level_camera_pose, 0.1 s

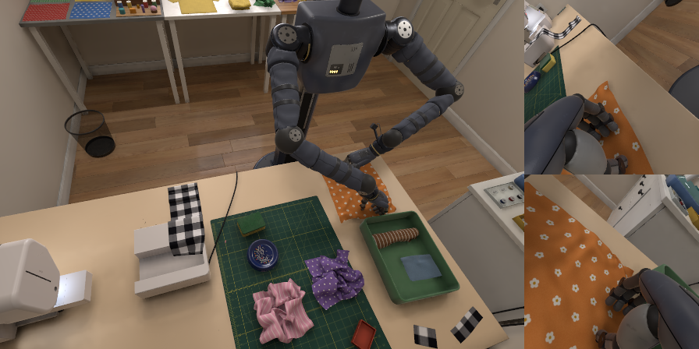R 512 910 514, 1 100 -7, 98 0 19, 34, tips 15 22 124, 21 72 125, 4 72 126, -13 71 122, -28 73 109. L 473 908 714, 0 100 0, 98 0 21, 34, tips 15 -22 124, 21 -72 125, 4 -72 125, -12 -72 122, -27 -74 110. Base. Camera 1677, 6 81 58, 100 -8 0
R628727379501600493598500519034t500500500i500500500m500500500r500500500l500500500 L618727429500600500598500521034t500500500i500500500m500500500r500500500l500500500 B500500500

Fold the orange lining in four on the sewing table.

R628729379501600493598500519034 L618728429m500499500r500501500l500501500
